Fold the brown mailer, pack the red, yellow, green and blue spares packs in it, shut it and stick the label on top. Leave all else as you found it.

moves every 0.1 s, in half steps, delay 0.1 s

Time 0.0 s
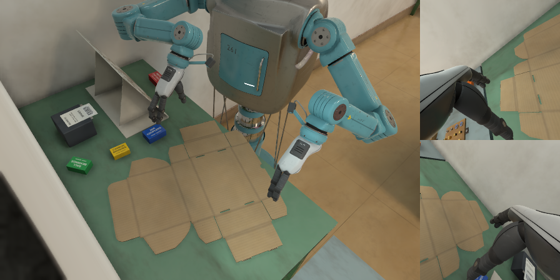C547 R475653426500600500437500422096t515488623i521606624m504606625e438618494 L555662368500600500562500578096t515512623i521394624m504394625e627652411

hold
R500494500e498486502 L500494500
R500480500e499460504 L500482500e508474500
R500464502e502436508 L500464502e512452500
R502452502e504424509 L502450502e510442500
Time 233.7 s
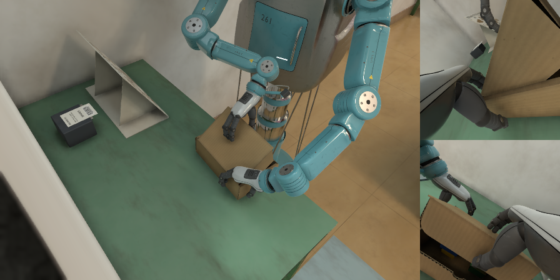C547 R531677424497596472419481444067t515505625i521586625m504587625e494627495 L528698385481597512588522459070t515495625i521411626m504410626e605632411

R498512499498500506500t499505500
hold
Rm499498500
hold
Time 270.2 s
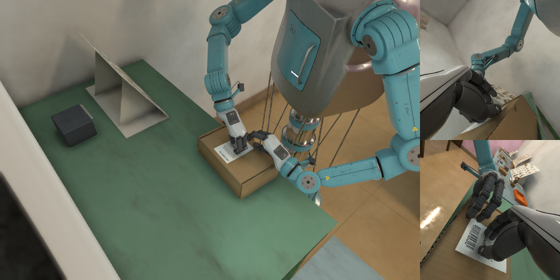C547 R528687421504600501542500409025t515527625i521568626m504565625e518626510 L544683422445550567546585474017t516470624i522438626m504439625e639646382

Ri500499500 L511498502512500484500
Rt500499500m500510503 L511498502509500487500
L507498501507500492500
Rm500511504
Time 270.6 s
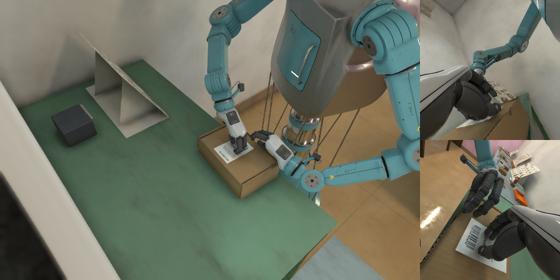C547 R528687421504600502542500409024t515527625i521567626m504566625e518626510 L547683423450551571554581480015t516468624i522438626m504439625e641644380

hold
Rt500498500
hold
Rm499511504
Ri500500499m499512504
L498500496
hold
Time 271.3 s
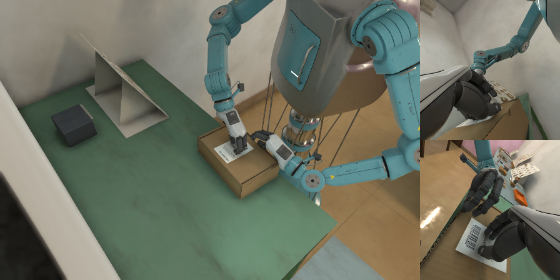C547 R528687421504600502542500409025t515527624i521567625m504566625e518626510 L547683423451550571555581480014t516468624i522438626m504439625e642643380

Rt500498500m499513504
L498502499
Ri500500501
R499516502t500499500i500502500m500508503
R499508502i500502500m500510504 L508492494497500503500t499506500i499494500m500494500
R499494502t500495500i500505500m500510502e493488499 L524480484493500508500t499512500i499489500m500488500
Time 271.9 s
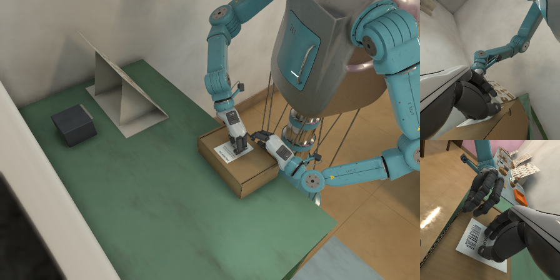C547 R528687421504600501542500409026t515526624i521567625m504566624e518626510 L547683423451550571555581480014t516468624i522438626m504439625e641643380

R502484504t500492500i500507500m500510501 L539464470489500512500t500516500i500485500m500486500
R508480507t500492500i500507500m500507499 L550452461488500516500t500518500i500483500m500484500
R512486511 L555444449486500517500t500514500i500487500m500487500e552446487
R516500512 L557438438484502515500t500508500e550436482
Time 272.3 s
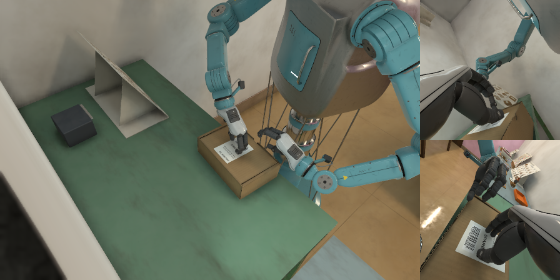C547 R528685422504600503542501409041t515519624i521575625m504576626e517624511 L554676417446551567548584475046t515484624i521422626m504423625e649637377

R513516509 L552438431485502511500e544432480
R506528505 L548442433486502509500
R502528501 L540450442488502508500
R500516500 L531460455492502506500
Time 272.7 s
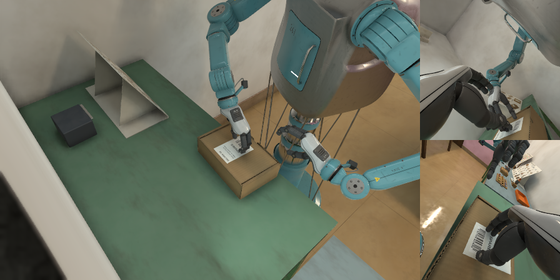C547 R531687424504600503542501409045t515517624i521577625m504577625e517625513 L565663403442554562541584465062t515492624i521415626m504415625e659623374

R502504504 L518476470496500505500
R505486507m500502502 L507490485
R512480513
R524488518 L500500500500500500500
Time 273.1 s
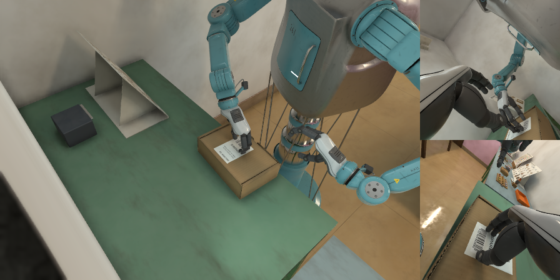C547 R531687424504600503542501409045t515517624i521576625m504577625e517625514 L569657396441554560538584461062t515492624i521415626m504415625e662617373

R524508518
R513526509
R504528501
hold
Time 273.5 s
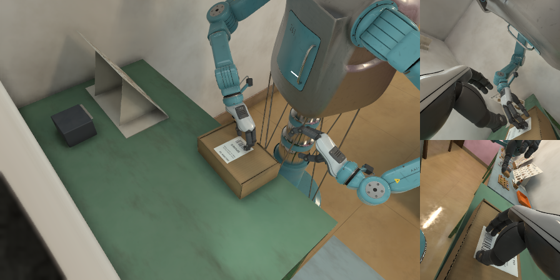C547 R535687427504600503542501409045t515517624i521576625m504577625e516626516 L569657396441554560538584461062t515492624i521415626m504415625e662617373

R494504500
R486486495
R476476487 L500500500
R473476479
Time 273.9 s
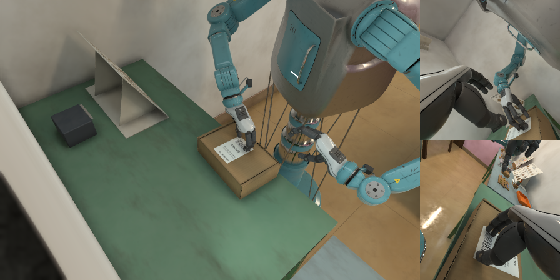C547 R534687426504600503542501409045t515517624i521576625m504577625e516626516 L569657396441554560538584461062t515492624i521415626m504415625e662617373

R464488474
R457502468
R461516471
R481528486
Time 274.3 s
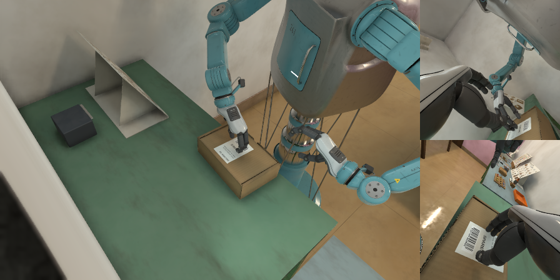C547 R527684421505600503542501409045t515517624i521576625m504577626e517624510 L569657396441554560538584461062t515492624i521415626m504415625e662617373

R495526496
R500516500
R496504502
R491486498
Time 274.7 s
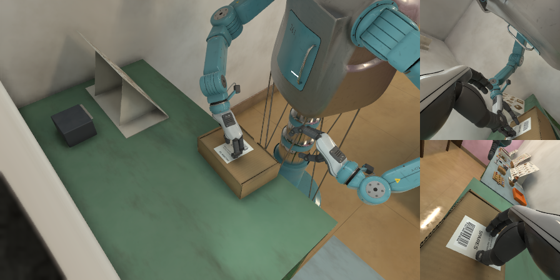C547 R525687419505600502542500409044t515517624i521576625m504575624e520625507 L569657396441554560538584461062t515492624i521415626m504415625e662617373

R476478487
R463484473
R464504474
R482524484
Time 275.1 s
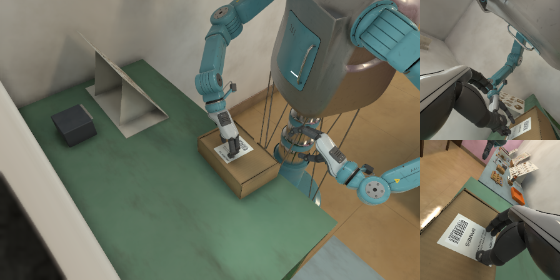C547 R520684416505600503542501409045t515517624i521576625m504577626e520622503 L569657396441554560538584461062t515492624i521415626m504415625e662617373

R495526496
R500516500
hold
hold
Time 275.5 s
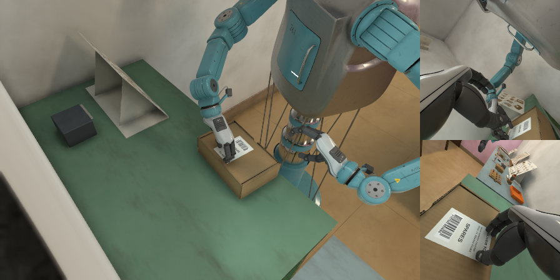C547 R518687414505600502542500409044t515517624i521576625m504575624e523623499 L569657396441554560538584461062t515492624i521415626m504415625e662617373

R498486506t501497500i500503500m500506501e484488510
R497460513t501490500i500509500m500513501
R497436540t500489500i500511500m500513500
R498430572m500507500
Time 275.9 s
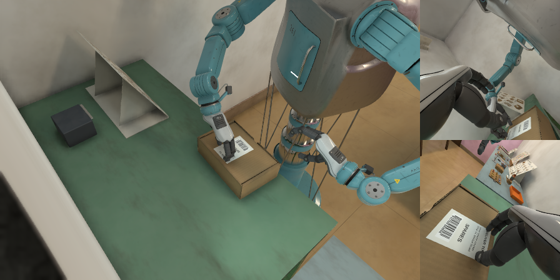C547 R517683415504600503542501409053t515513624i521580625m504582625e520621501 L569657396441554560538584461062t515492624i521415626m504415625e662617373

R498432597
R496434605e455472612
R497438604e465468607
R498444597
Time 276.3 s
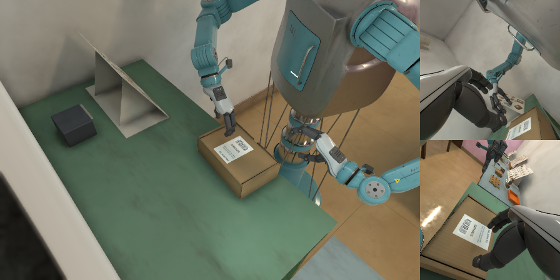C547 R517669432504600502542501409068t515505624i521588625m504589625e509616523 L569657396441554560538584461062t515492624i521415626m504415625e662617373

R498454578
R498466557
R499482531
hold
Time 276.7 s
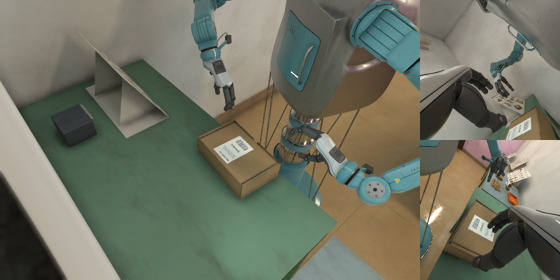C547 R517659449504600502542500409068t515505624i521588625m504589625e506611540 L569657396441554560538584461062t515492624i521415626m504415625e662617373

hold
hold
hold
hold
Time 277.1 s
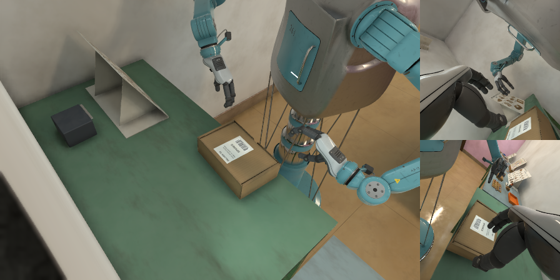C547 R517659450504600503542501409068t515505624i521588625m504589625e506611541 L569657396441554560538584461062t515492624i521415626m504415625e662617373

hold
hold
hold
hold
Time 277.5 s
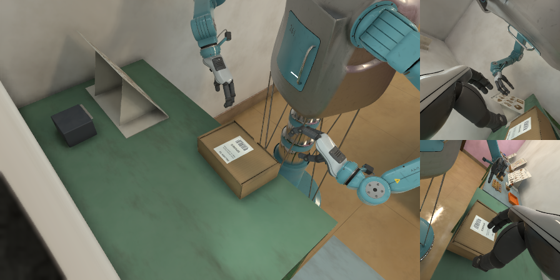C547 R517659450504600503542501409068t515505624i521588625m504589625e506611541 L569657396441554560538584461062t515492624i521415626m504415625e662617373

hold
hold
hold
hold
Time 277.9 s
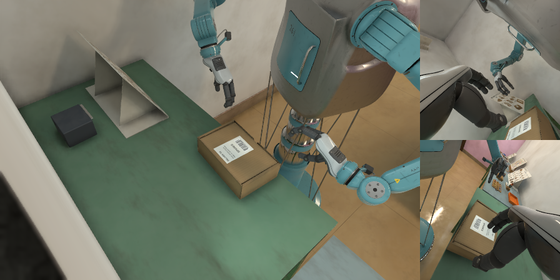C547 R517659450504600503542501409068t515505624i521588625m504589625e506611541 L569657396441554560538584461062t515492624i521415626m504415625e662617373

done
